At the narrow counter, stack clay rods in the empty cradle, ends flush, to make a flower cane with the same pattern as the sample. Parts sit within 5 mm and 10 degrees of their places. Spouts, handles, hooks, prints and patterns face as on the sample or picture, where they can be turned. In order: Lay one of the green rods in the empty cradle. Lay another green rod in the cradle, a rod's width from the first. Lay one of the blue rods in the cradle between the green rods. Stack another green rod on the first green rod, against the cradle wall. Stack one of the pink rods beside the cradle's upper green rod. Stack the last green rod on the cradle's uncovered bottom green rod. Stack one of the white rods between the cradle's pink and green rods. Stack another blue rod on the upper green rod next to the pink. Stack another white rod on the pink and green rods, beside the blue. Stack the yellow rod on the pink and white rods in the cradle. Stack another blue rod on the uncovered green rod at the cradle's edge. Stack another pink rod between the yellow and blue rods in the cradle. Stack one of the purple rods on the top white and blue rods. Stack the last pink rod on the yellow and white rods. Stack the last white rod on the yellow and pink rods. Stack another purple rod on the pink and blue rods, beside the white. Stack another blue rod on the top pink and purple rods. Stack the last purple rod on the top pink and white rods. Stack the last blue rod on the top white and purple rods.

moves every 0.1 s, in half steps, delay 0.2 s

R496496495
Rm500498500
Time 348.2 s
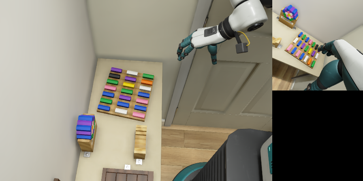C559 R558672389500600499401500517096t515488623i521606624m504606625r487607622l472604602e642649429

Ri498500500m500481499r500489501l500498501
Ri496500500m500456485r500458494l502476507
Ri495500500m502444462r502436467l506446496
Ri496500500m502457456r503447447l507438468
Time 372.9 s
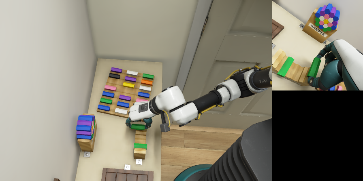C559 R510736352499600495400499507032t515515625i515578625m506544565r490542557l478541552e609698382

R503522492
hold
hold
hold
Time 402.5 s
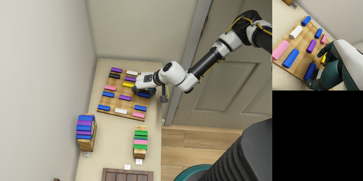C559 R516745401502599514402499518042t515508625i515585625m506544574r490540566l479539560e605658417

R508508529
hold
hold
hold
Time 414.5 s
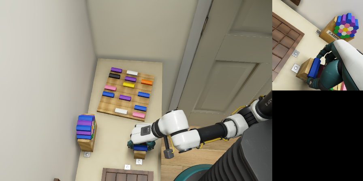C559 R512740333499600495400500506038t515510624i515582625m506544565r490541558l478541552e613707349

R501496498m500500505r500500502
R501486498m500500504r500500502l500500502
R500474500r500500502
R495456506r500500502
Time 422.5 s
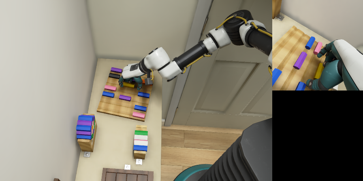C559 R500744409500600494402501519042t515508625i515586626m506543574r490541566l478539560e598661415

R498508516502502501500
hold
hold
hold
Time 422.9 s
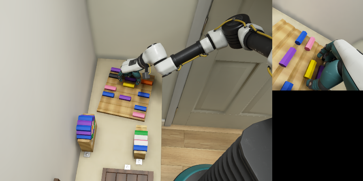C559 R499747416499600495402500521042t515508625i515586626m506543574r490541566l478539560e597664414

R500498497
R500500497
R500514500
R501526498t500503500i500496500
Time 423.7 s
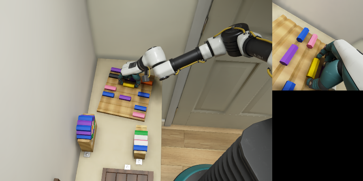C559 R499753416499600495402500521037t515510625i515582626m506543574r490541566l478539560e597672409

R501498496t500503500i500495500
R501496496t500503500i500495500
R501484496t500502500i500497500
R502470494t501506499i501493499m500500497r500500497l501501498
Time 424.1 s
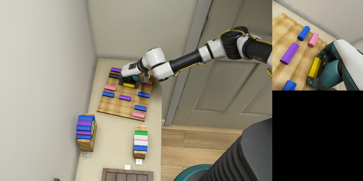C559 R499754416499600495402500521034t515512625i515578626m506543574r490541566l478539560e597673408

R504454481
R508446459500498500500t500508499i501492499m500500497l501501497
R514454428500494500500t500509499m500500497r500500497l501500497
R519464402500494500500m500500497
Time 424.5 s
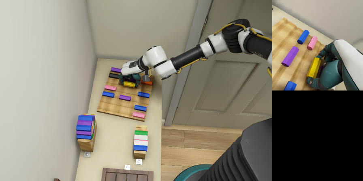C559 R499748414499600495402500521033t515513624i515577625m506544572r490541564l479540558e598667412

R522472391500494500500m500500497r500500497l500500498
R521474388500492500500t500508500m500500497r500500497l500500498
R521476388498492499500
R520476387498492499500m500500497r499501498l500501498
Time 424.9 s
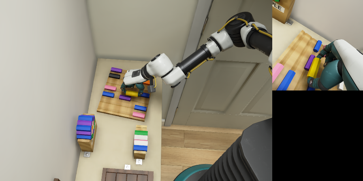C559 R503741395499600495402499517032t515513624i515577625m506544568r490541561l479540555e600663415

R520476387500494500500
R519476389500494500500
R519476389500492500500t501508499m500501499r500501499l500501499
R519476392500492500500
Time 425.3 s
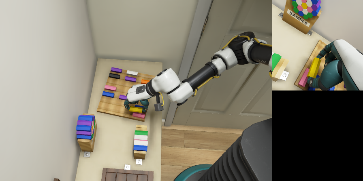C559 R508736370499600495401500512032t515513625i515577625m506544565r490541558l479541553e607682401

R518480399500494500500
R514484411498494499500
R512492431
R508500453
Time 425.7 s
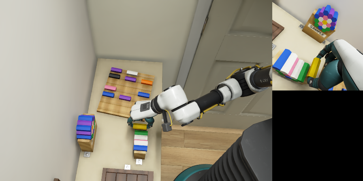C559 R511733351499600495400499508032t515513624i515577625m506545564r490542558l478541552e610697383

R504502475500498500500
hold
hold
R501498498
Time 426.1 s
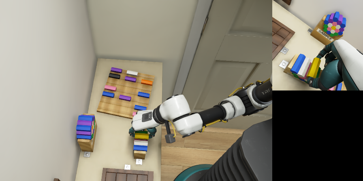C559 R513733343499600495400500506032t515513624i515577625m506545564r490542558l478541552e612704366

hold
R500508497
R500526500
R500534500501502498500
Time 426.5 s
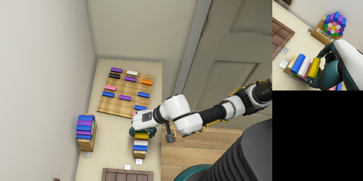C559 R512733343499600494400500505032t515513624i515577625m506545564r490542558l478541552e612704366

R500528500
R498516499t500504500i500496500
R500508497t500501500i500499500
Rt500498500i500502500
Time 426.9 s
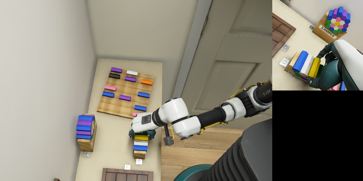C559 R512739344500600495400500506033t515513624i515577625m506545564r490542558l478541552e613704365

Rt500496500i500504500
Rt500493500i500508500m500499502r500500502l500500502
Rt500495500m500499505r500499504l500499504
Rt500498500i500504500m500500506
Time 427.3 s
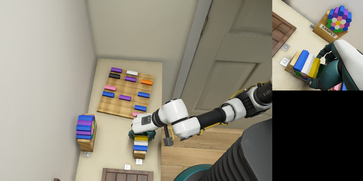C559 R513740343500600495400500506037t515510624i515580626m506545564r490542558l478541552e613704364

Rt500501500m500500506r500500504l501497504
R501492498m500500505r500501503l501499503
R501480498r500500502l501499503
R500464507m500500502r500500502
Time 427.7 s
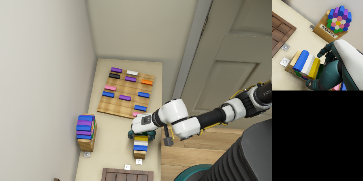C559 R513739343500600495400500506042t515508624i515586626m506544572r490541563l479539558e613704365

R497450520
R495460546500504500500r500499501
R494494575500506500500r500499501
R491522598500508500500
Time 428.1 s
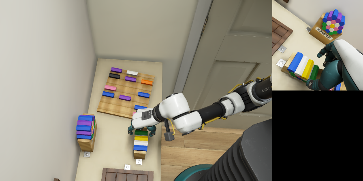C559 R512732348500600495400500507042t515508624i515586626m506544574r490541565l479539559e611701375

R491536606500508500500
R495536604500508500500
R503532602500508500500
R512526604500508500500
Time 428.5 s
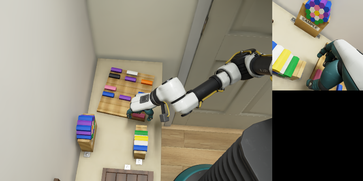C559 R511738369500600495401500513042t515508624i515586626m506544574r490540566l479539559e609683401

R519522607502508501500
R522520601502508501500
R523516590500508500500
R519516572
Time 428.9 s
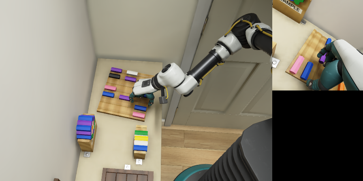C559 R513743388499600495402500517042t515508624i515586626m506544574r490540566l479539559e606664415

R512516547498504499500
R507512528
hold
R502496501
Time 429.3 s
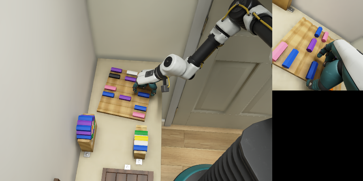C559 R516747402499600495402500521042t515508624i515586626m506544574r490540566l479539559e600648421

hold
hold
R499512502
R498528503t500504500i500496500
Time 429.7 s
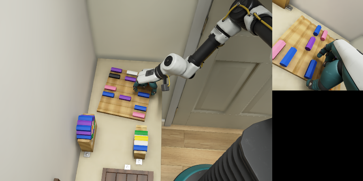C559 R517747403499600495402500521042t515508624i515586626m506544574r490540566l479539559e600648421

R498532499
R501524496502500501500t500504500
R501512496t500504500i500496500
R500504497i500496500
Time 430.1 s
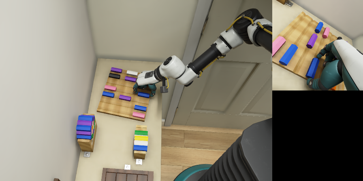C559 R517753403499600494402500521037t515511624i515582626m506544574r490540566l479539559e607660416

Rt500503500i500495500
R498496499t500499500i500498500
R500484500t500503500i500496500
R499470494t500507499i501493499m500500497r500500497l500500498
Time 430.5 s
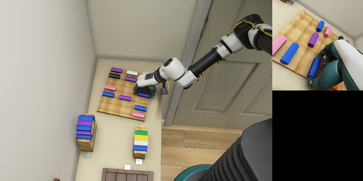C559 R517754403499600495402500521033t515513625i515579626m506544574r490540566l479539559e609664414

R496456479500498500500t500508499
R490450457500496500500t500509499i501492499m500500497r500500497l501500497
R481456428500494500500m500500497r500500497l501501497
R477466408501492498500m500500497
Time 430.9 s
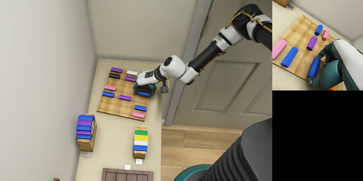C559 R516748401498600495402499521032t515514624i515578625m506544571r490540563l479539558e605657418

R476472392500490500500m500500497r500500497l500500498
R483470387500490500500m500500497r500501497l500500498
R493466390500490500500
R502462391500490500500t501508499m500500497l500501498
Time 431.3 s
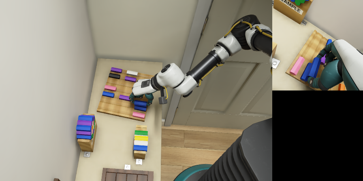C559 R511741380499600495401500514032t515514624i515578625m506544567r490540560l479539554e607671410

R507462400500490500500
R509466412500492500500m500501498r499501499l500501499
R508476433501494498500
R506488452500496500500
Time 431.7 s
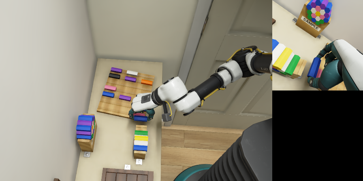C559 R512734359499600495400500508032t515514624i515578626m506544565r490541558l479540552e611690393

R502496474500498500500
hold
hold
hold
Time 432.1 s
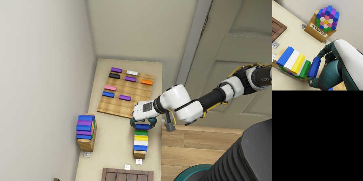C559 R513733353500600495400500506032t515514624i515578626m506545564r490542558l478541552e612696384

R500498497
R501506496
R500524497
R500536497
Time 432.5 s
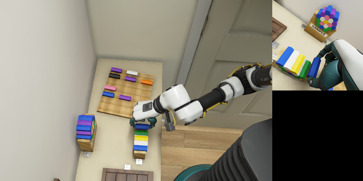C559 R513733353500600495400500506032t515514624i515578626m506545564r490542557l478541552e612696384

R498532499
R500518497t500504500i500496500
R498506499t500501500i500499500
Rt500498500i500502500
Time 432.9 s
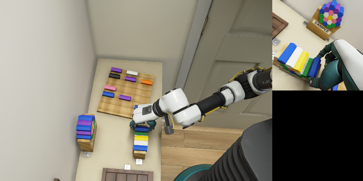C559 R513739353500600495400500506032t515514624i515578626m506545564r490542557l478541552e613698381

Rt500496500i500504500
R500498497t500494500i500507500m500499502r500499502l500500501
Rm500499505r500499504l500499504
Rt500497500i500503500m500499507l500499503
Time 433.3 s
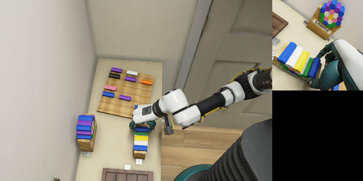C559 R513740353500600495400500506036t515511624i515581626m506545564r490542558l478541552e613698380

Rm500500506
R500492497m500500505r500500502l500500502
R500480497t500501500r500500502
R498464503t500501500m500500502
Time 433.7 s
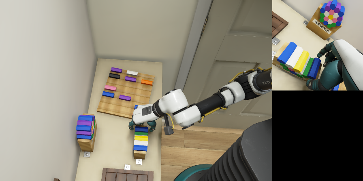C559 R513740353500600495400500506042t515507624i515585626m506544572r490541562l478540556e613698380

R492448511500502500500r500500502l501500502
R479454532m500500501r500500502
R460476560501504498500r500500502
R449502582501506498500l500500501
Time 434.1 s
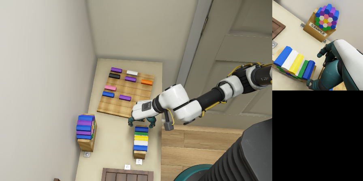C559 R512732355499600495400500507041t515508624i515585626m506544574r490541564l478540558e611695385

R444516591500508500500r500499501
R444520591500508500500
R444520588500508500500l501499501
R444520588502508501500
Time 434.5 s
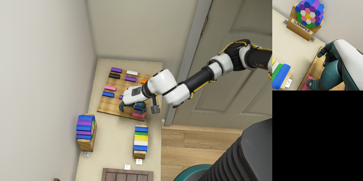C559 R500734374500600495401501512041t515508624i515585626m506543574r490540566l478540559e600679404

R446520589502506501500
R444520591502506501500
R442520591500508503500
R446522585500508503500
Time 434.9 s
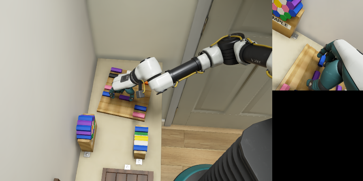C559 R490738390500600495401501516041t515508624i515585626m506543574r490540566l479539560e594677405

R454522575502506501500
R464524558
R478528533500502500500
R491524516500502500500
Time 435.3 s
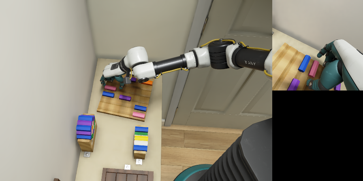C559 R480743408499600495402500520041t515508624i515585626m506543574r490540566l479539560e585678400

R498512503
hold
hold
hold
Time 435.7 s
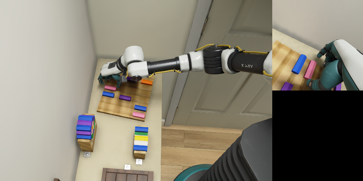C559 R477747411499600494402500521041t515508624i515585626m506543574r490540566l479539560e580681395

hold
hold
R503496500
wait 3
R502512497
R502528497t500505500i500496500
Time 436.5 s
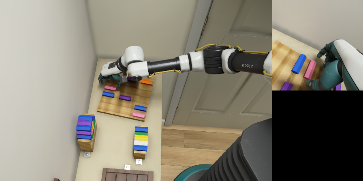C559 R478747411499600495402500521041t515508624i515585626m506543574r490540566l479539560e580681395

R502534497
R501522498t500505500i500496500
R501512498t500504500i500496500
Rt500504500i500495500
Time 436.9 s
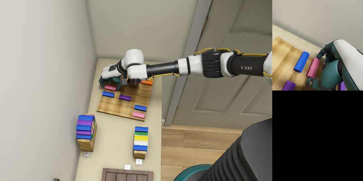C559 R478753411499600494402500521036t515512624i515582626m506543574r490540566l479539560e579683392

Ri500495500
Rt500501500i500498500
R502484497t500505500i500494499m500500498r500501499l500501498
R504470495t500507500i501493499m500500497r500500497l501500497
R510454483t500509499i501492499m500500497
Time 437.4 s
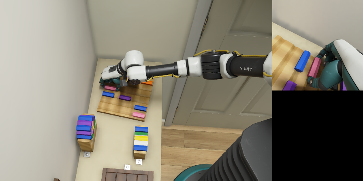C559 R478754411499600494402500521033t515514624i515579626m506543574r490540566l479539560e578684391

R522446464500498500500m500500497r500500497l501500497
R538448436500494500500m500500497r500500497
R549458414500494500500m500500497l500500498
R554468401500494500500m500500497r500500497l500500498
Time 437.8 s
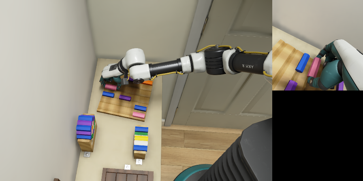C559 R480745407499600495402500520031t515515624i515578625m506544570r490540563l479539556e585680399

R556472399500492500500
R554472401498492499500m500500497r500501498l500501498
R553474402498492499500
R552472401498494499500
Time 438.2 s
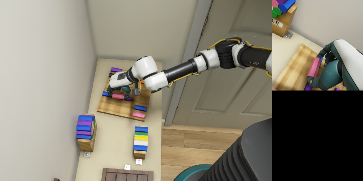C559 R490740390499600496401499516031t515515624i515578625m506544567r490540560l479539554e593679402

R554472401500494500500m500501499r500501499l500501499
R554472401500492500500
R553474402500492497500
R547478410500494497500t501508499r500501499
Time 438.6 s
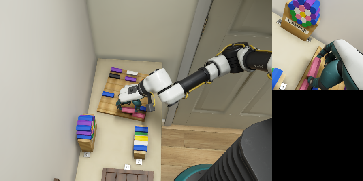C559 R501734370499600495401499512031t515515624i515578625m506544565r490541559l478540553e601684399

R542484421500494500500
R528502443
R516514465
R506514485
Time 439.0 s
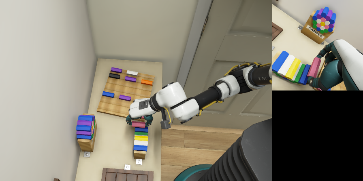C559 R511730353499600495400500507032t515515624i515578625m506545565r490542558l478541552e609697383

R502504494498498499500
hold
hold
hold
